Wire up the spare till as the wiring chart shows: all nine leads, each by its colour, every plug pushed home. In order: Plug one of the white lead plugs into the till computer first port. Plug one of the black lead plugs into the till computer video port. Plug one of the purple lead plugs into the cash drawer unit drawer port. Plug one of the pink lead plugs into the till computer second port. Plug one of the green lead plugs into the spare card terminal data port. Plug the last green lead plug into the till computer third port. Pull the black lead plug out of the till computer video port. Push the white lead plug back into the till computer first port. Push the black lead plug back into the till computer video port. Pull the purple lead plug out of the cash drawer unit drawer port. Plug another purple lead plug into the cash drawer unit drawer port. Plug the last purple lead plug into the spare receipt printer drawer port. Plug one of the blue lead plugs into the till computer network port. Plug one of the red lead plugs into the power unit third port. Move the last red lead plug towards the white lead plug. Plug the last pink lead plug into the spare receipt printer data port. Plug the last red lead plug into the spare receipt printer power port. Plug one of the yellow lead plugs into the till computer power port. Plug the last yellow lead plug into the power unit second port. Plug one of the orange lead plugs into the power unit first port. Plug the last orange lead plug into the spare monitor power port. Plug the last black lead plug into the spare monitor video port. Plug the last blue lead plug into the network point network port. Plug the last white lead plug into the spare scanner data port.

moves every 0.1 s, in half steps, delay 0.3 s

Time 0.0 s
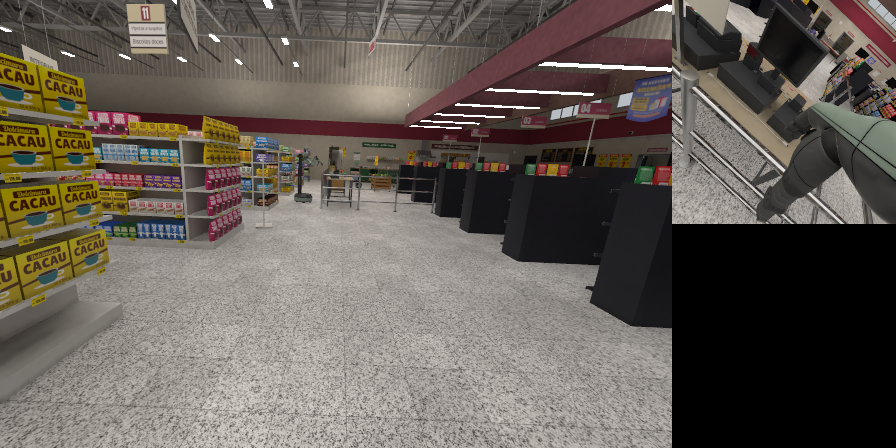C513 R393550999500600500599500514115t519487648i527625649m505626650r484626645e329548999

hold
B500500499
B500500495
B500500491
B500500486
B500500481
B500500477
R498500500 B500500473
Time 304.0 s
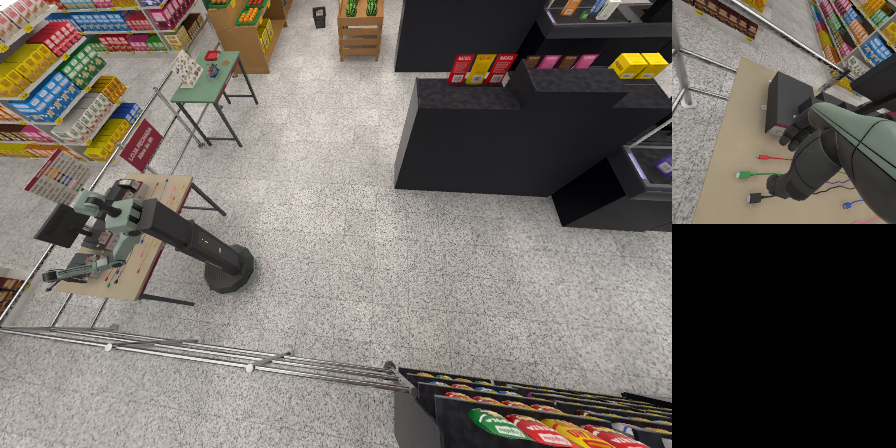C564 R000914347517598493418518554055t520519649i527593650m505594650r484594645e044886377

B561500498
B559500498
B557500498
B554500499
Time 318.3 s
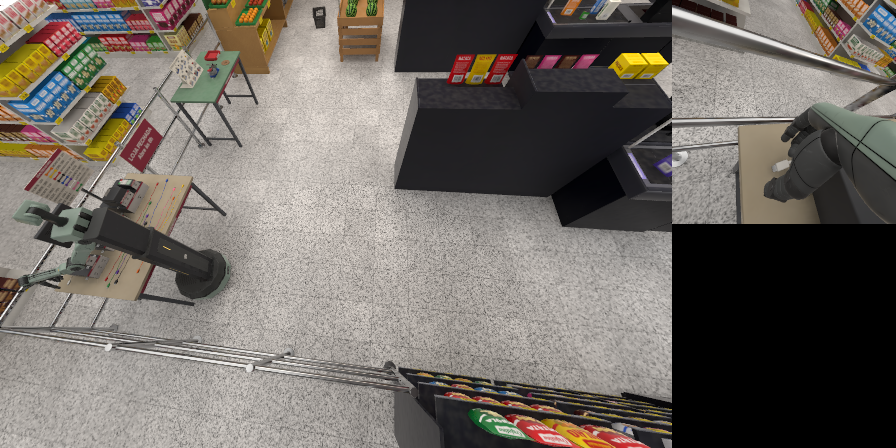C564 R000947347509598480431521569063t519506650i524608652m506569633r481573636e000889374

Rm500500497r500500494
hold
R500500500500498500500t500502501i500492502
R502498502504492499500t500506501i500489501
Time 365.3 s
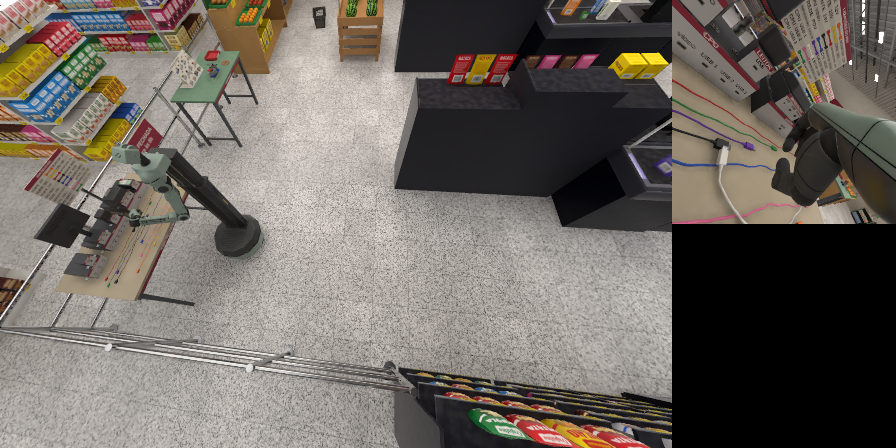C564 R014932498491588547420466550008t522537629i524575631m508552587r487548579e117926495

R496514497478526509500
R497514495480526509500
R498516498480526511500
R498516498480526513500
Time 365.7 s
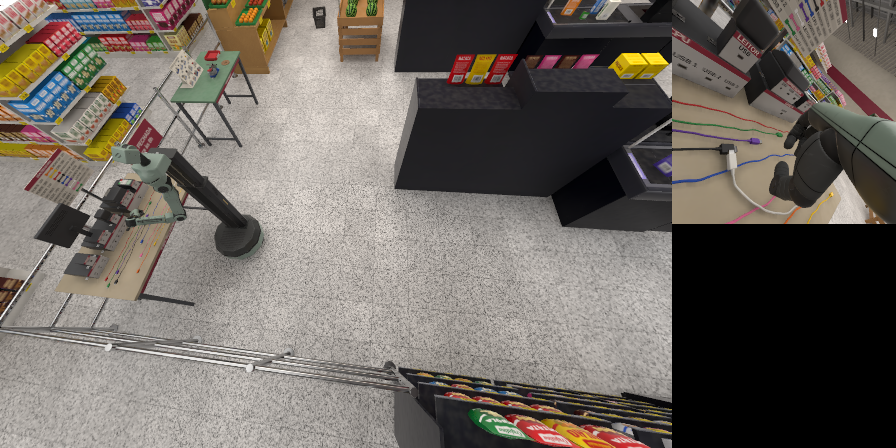C564 R013936497495594533435472570013t522534629i523579631m508552589r487548580e112924493

R498514498482526513500
R499514496484526514500
R500516498485526516500
R500518498485526516500
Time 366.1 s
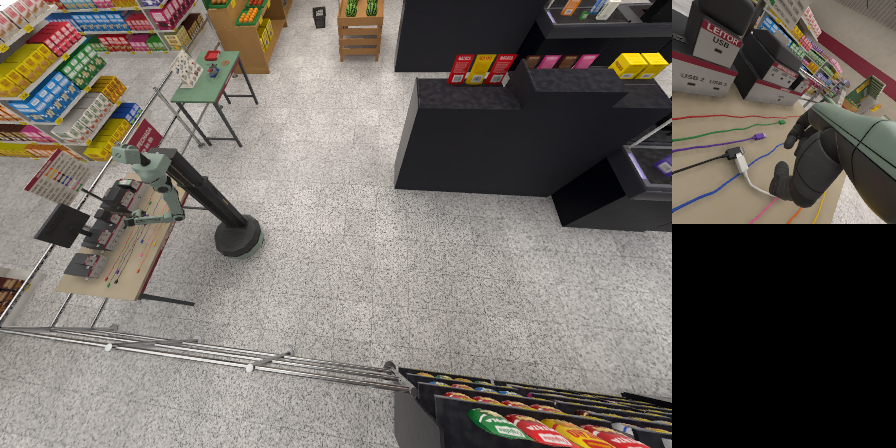C564 R012939496491598519453479586013t522534629i523579631m508552589r487548580e109923493

R503518496485526516500
R501516496487526518500
R501518496489526521500
R501518496489526521500
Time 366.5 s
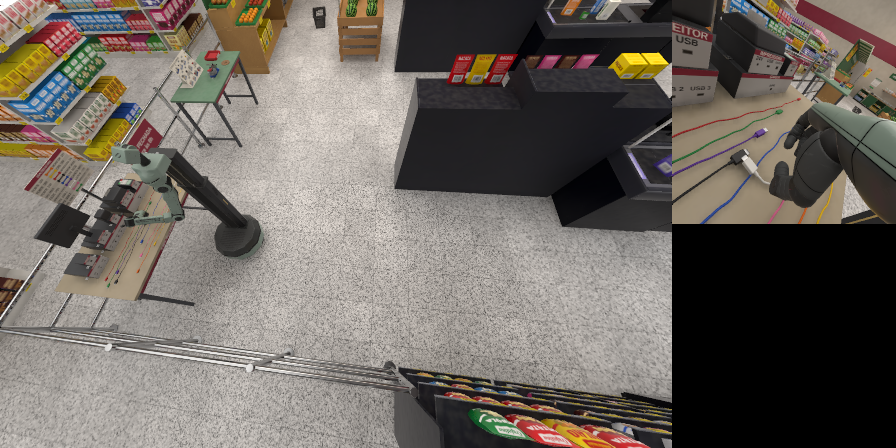C564 R012943495482598510474485596013t522534629i523579631m508552589r487548580e108923493

R503516496491526521500
R503518496493526521500
R503520496493526519500
R501524496495522517500
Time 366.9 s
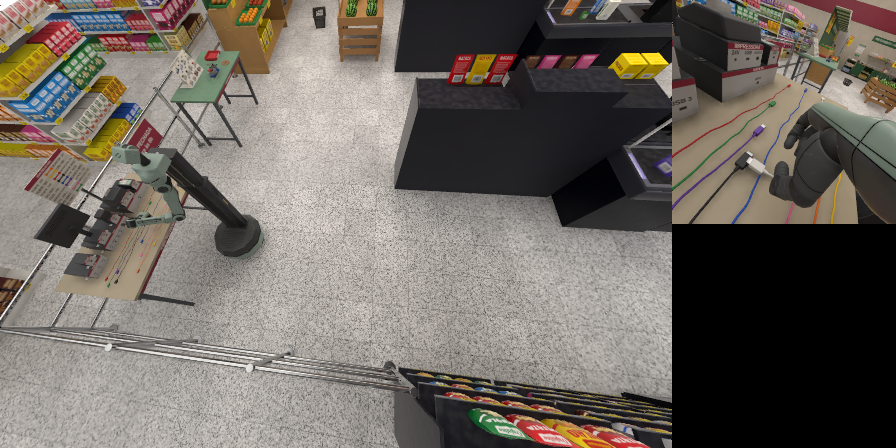C564 R012947494468595506496492600013t522534629i523579631m508552589r487548580e110923493

R501526496498518514500
R502516498499510508500
R500504500
hold
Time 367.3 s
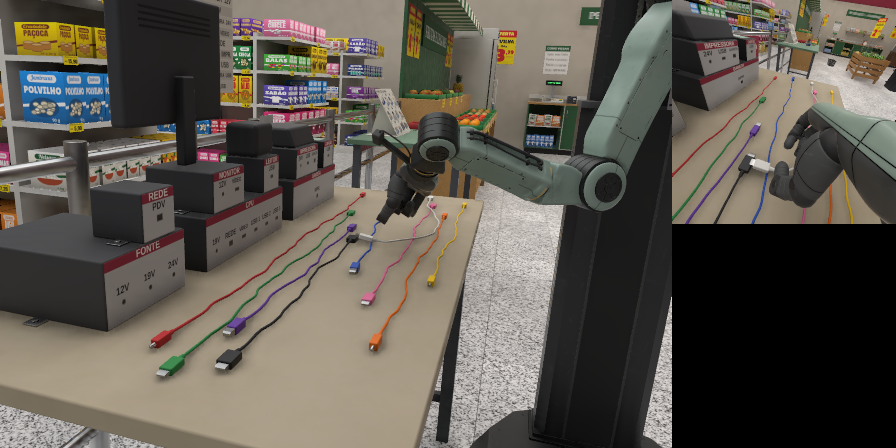C515 R530574532459589518534497594013t522534629i523579631m508552589r487548580e628546513

hold
R484510505500496500500
R468520509498494500500
R468526509498494500500
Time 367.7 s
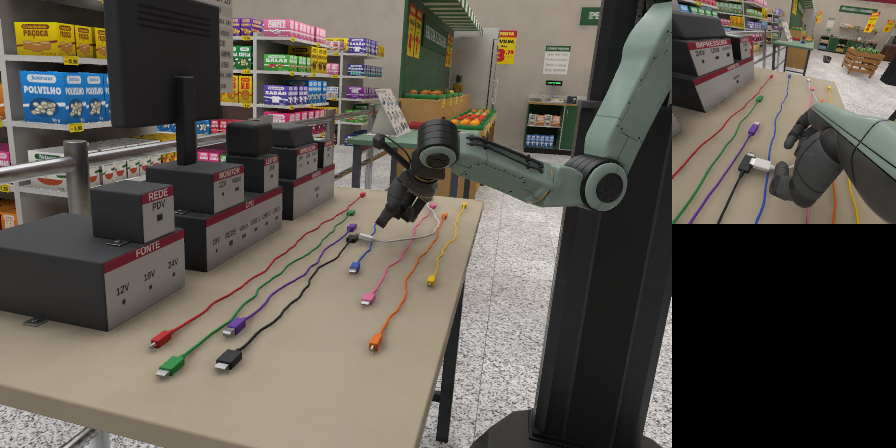C515 R530576532457588519537498593013t522534629i523579631m508552589r487548580e629546513

R476528509500494500500
R486528505500494500500
R494526502
R498522500500498502500
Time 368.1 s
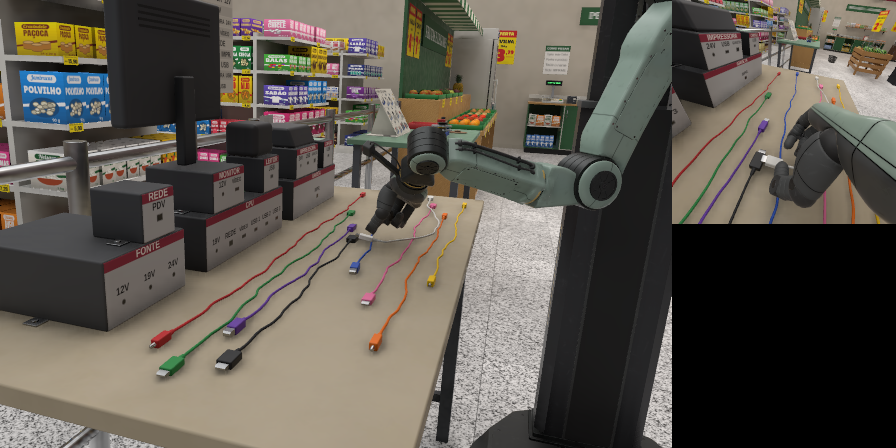C515 R524581534457589516533499594013t522534629i523579631m508552589r487548580e626546513

R500518500
hold
hold
R500500500
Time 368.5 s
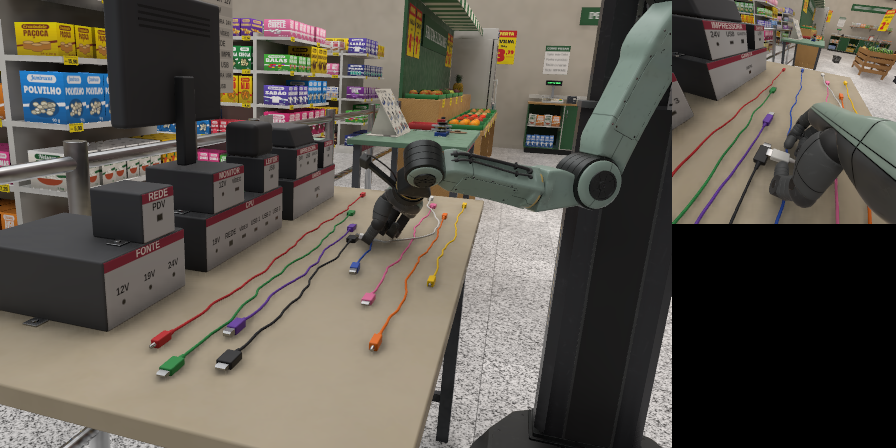C515 R523586534456588515531499595013t522534629i523579631m508552589r487548580e626546513

hold
Rt500502500i500498500
R500502500t500505500i500495500
R500506500
Ri501495500
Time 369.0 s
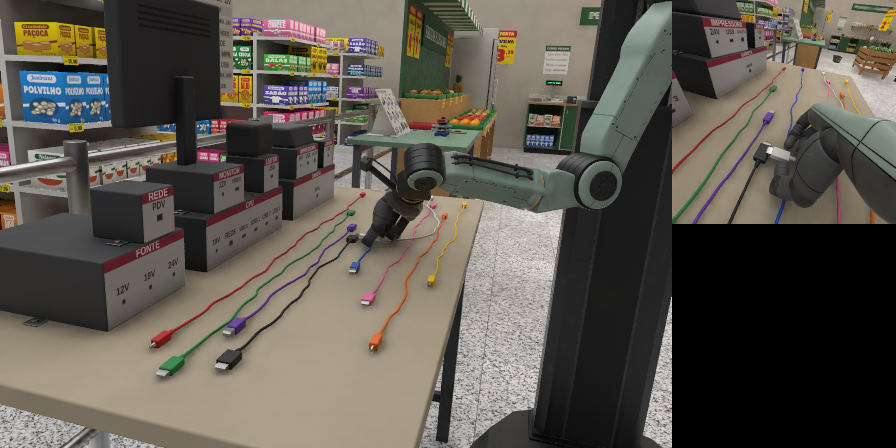C515 R523587534456588515531499595013t522534629i523579631m508552589r487548580e626546513

Ri501495500
Rt500501499i501495500
Rt500497499i500498500
Rt501506497i501493497m500500498r500500498
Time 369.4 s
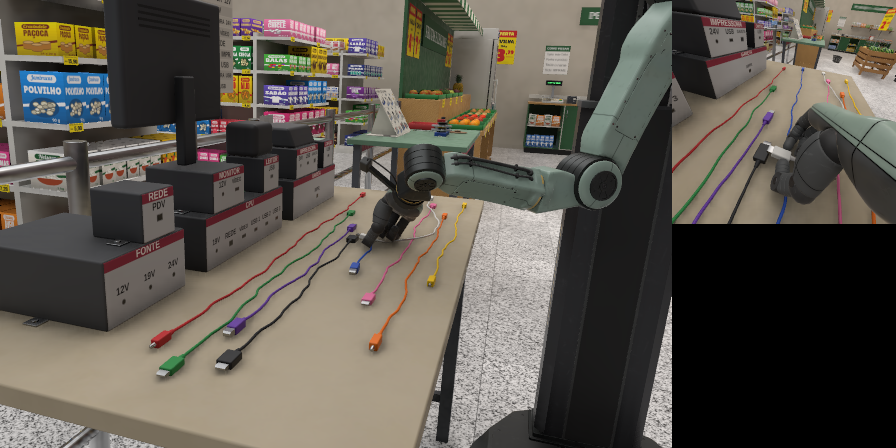C515 R523587535455588516531499595006t522538629i524574631m508552589r487548580e626546513

Rt502515493i503486493m500499496r500500496
Rt503522489i504481488
Ri503481489m500500496r500500496
Rt502521489m500500496r500500497
